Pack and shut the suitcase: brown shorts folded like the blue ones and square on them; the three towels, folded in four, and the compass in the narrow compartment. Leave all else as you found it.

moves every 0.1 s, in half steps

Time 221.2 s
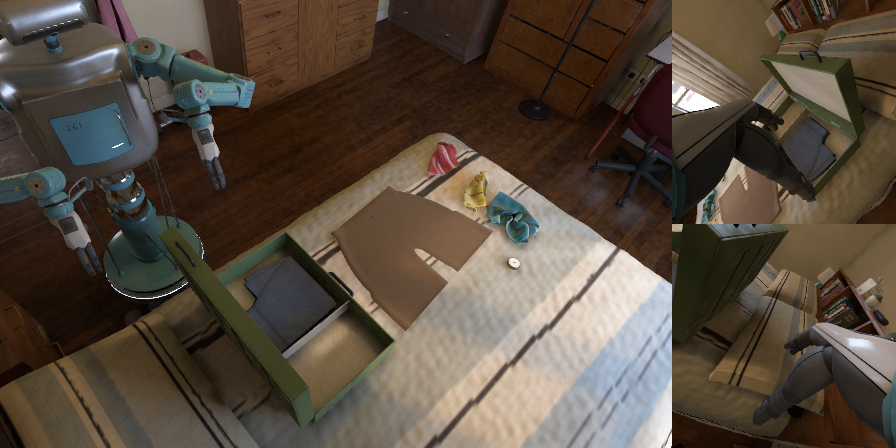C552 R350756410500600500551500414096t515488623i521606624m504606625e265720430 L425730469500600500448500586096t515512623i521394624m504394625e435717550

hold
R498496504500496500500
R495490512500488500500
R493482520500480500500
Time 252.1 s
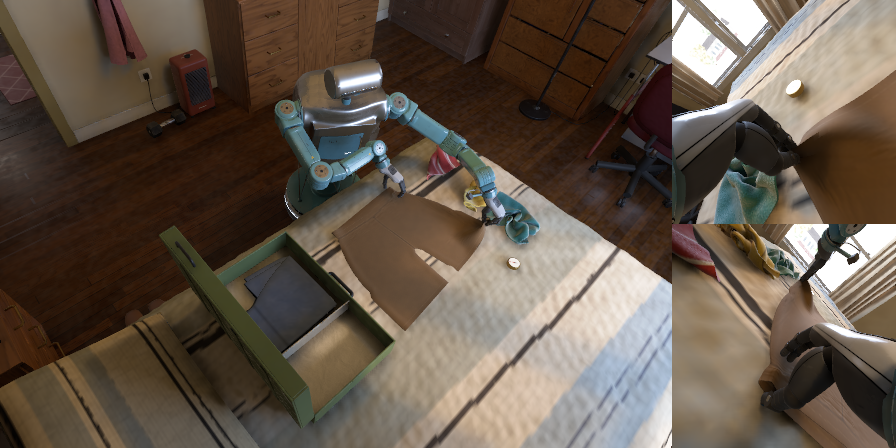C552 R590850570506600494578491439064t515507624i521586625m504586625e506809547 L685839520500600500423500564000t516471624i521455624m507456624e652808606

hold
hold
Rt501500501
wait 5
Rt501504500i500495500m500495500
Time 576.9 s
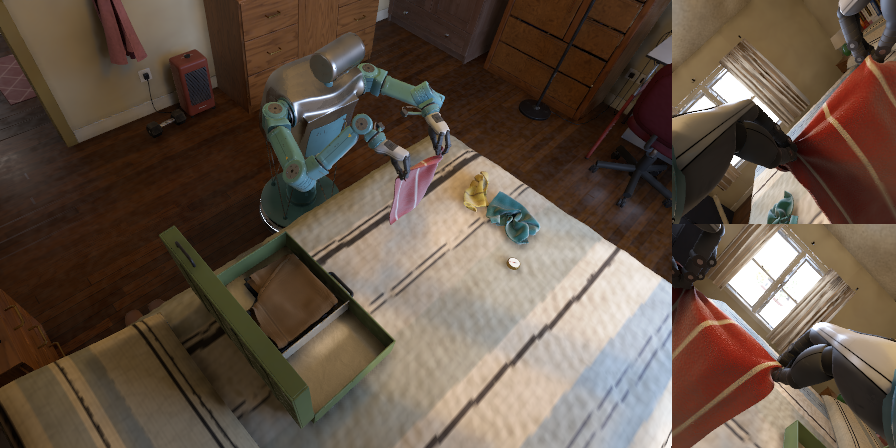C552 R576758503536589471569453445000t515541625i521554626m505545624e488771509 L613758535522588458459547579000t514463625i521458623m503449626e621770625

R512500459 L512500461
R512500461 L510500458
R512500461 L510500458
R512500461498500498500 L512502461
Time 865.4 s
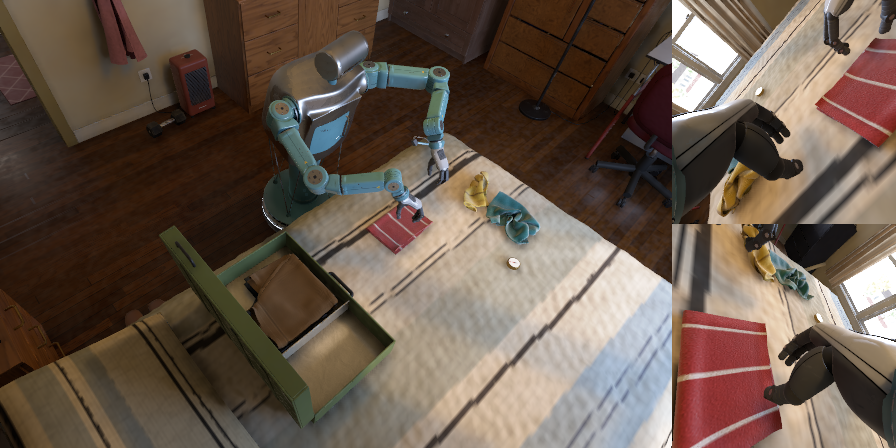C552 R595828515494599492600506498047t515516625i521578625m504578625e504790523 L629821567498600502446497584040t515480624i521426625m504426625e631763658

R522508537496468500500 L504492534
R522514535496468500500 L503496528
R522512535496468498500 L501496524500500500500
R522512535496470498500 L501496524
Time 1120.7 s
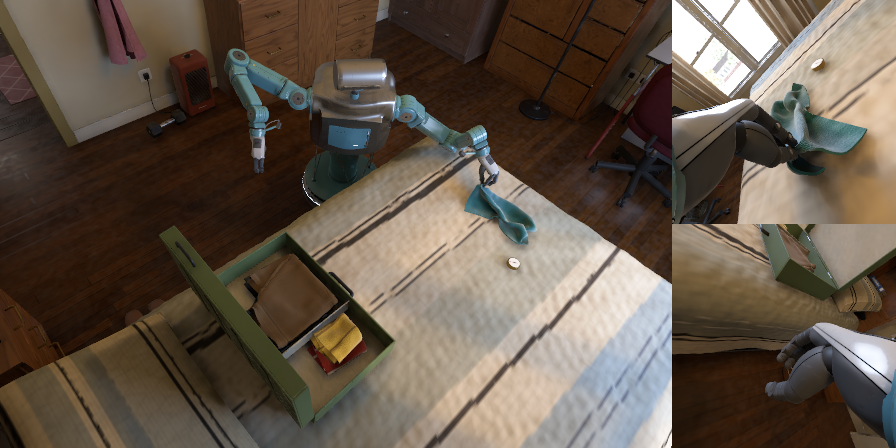C552 R443832581500600507494507400036t515521624i521572625m504572625e412764665 L687828568510599491431513571000t515462625i524450626m505448625e664834641

L468486508498504500500e504494506
L476488505500504500500e508488508
L488492503e506490504
hold
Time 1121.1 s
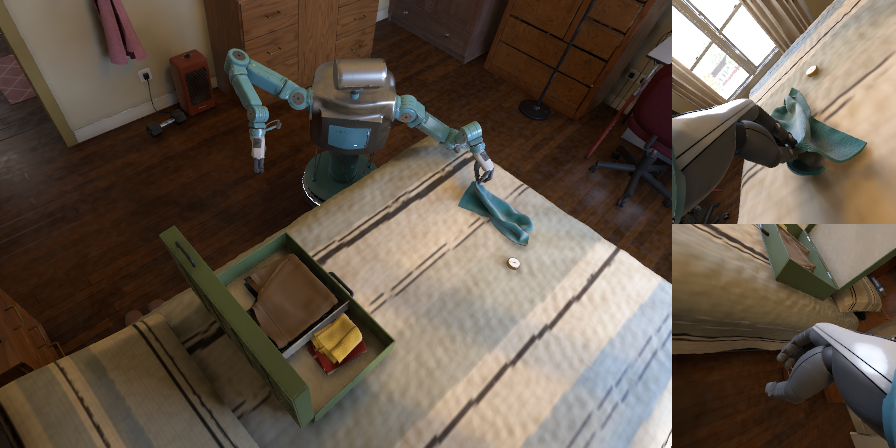C552 R443832581500600507494507400036t515521624i521572625m504572625e412764665 L681826569510599490433514573000t515462625i524450626m505448625e664833642

hold
hold
L500500500
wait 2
R500496500 L500502500
R500488500e502486502 Le498496506
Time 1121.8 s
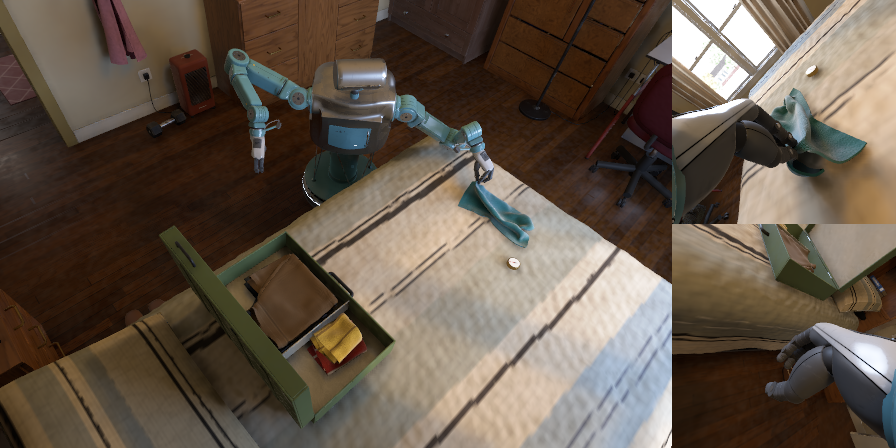C552 R443831581500600507494507400036t515521624i521572625m504572625e412764665 L681826569509599490433514573000t515462625i524450626m505448625e664833642

R500480502e500476502 Le495490512
R500474502e498474502 L500500500e491486516
R500470502498500500500e494476502 Le489484517
R500466500e494474502 L500504498e489482519
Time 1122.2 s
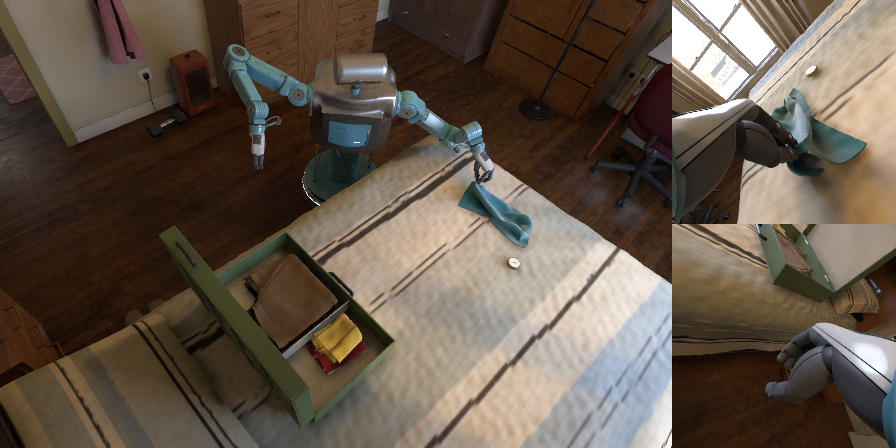C552 R443826581500600506494506400036t515521624i521572625m504572625e412759666 L681826569509599490433514573000t515462625i524450626m505448625e663831645

R500462500e492474500 Le487480521
R500460500e492474498 Le487478521
R500460500e492474500 Le487476521
R500460500e492478500 Le487476521
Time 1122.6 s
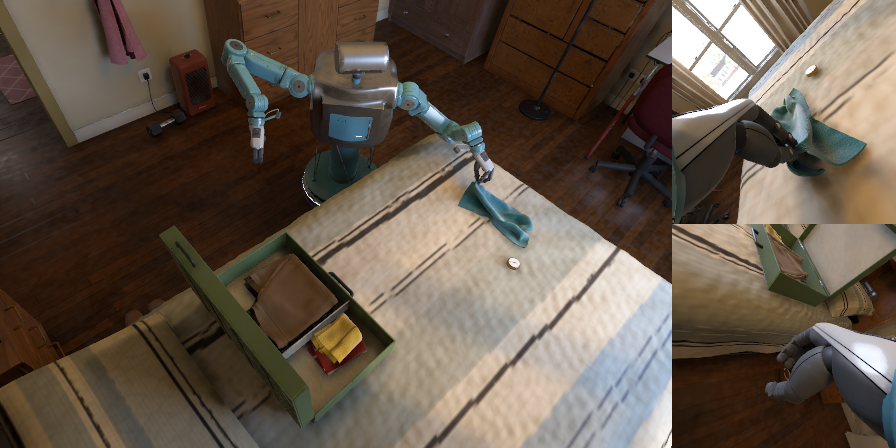C552 R443818581500600506494506400036t515521624i521572625m504572625e410753666 L681826569509599490433513573000t515462625i524450626m505448625e660826649

R500460500e490480500 L500500500e487476519
R500462500e490484498 Le487476517
R500468498e492486498 Le487478515
R500474498e494490496 L498498500e491482514
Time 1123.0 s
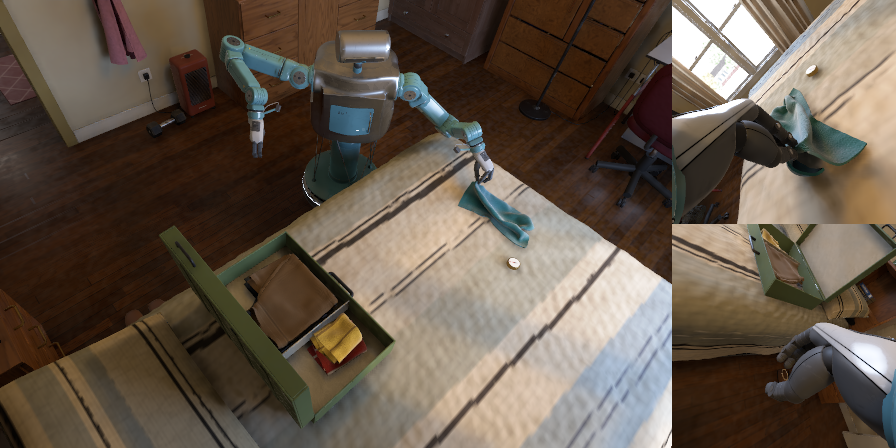C552 R443809581500600506494506400036t515521624i521572625m504572625e408750666 L682826569509599490433513573000t515462625i524450626m505448625e658820653

R500478500502500500500e496494498 Le494486510
R500484500e496496498 Le496490508
R500492500
R500496498
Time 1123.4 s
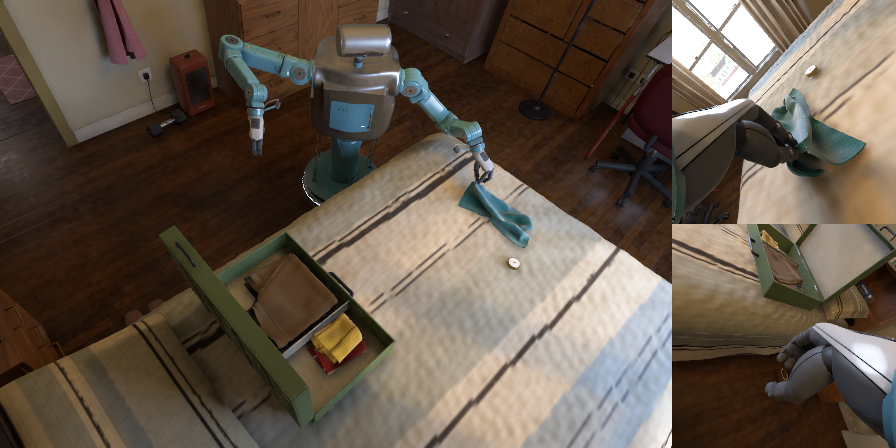C552 R443806581500600507494507400036t515521624i521572625m504572625e408749665 L681826569509599490433513573000t515462625i524450626m505448625e657818655

R500500498
hold
hold
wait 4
L500500498 B500500501
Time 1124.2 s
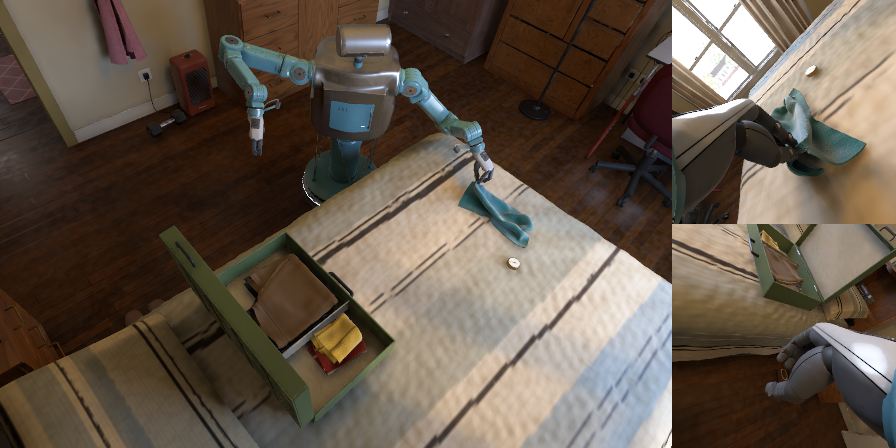C552 R443806581500600507494507400036t515521624i521572625m504572625e408749665 L681826569509599490433513573000t515462625i524450626m505448625e657818655

L498500496 B500499502
L496500494500502500500 B500499504
L494498492 B501498505
L495500490500502500500 B501498506
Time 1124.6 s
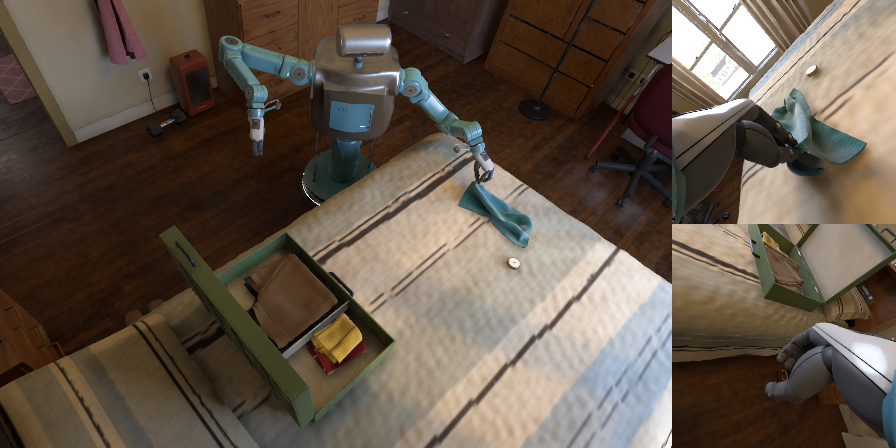C552 R443806580500600507495507400036t515521624i521572625m504572625e407749663 L681826569509599490433514573000t515462625i524450626m505448625e657818655

L491500488500504500500 B501498507
L491498486 B501498508
L491498484500504500500 B501497509
L489500481500504500500 B501496510
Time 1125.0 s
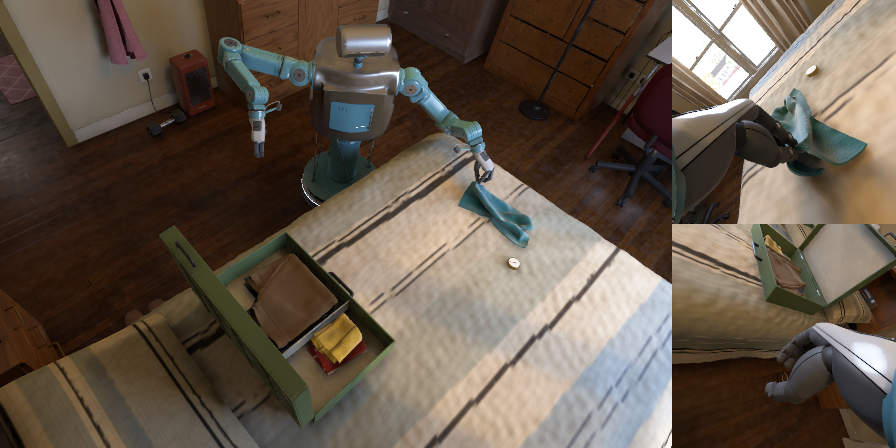C552 R445806577500600507498507400036t515521624i521572625m504572625e407749660 L682826569509599490433513573000t515462625i524450626m505448625e657817655

L487500479500506500500 B501496511
L485500477500506500500 B501496513
L485500475500506500500 B501496514
L485500473498506500500 B501496515
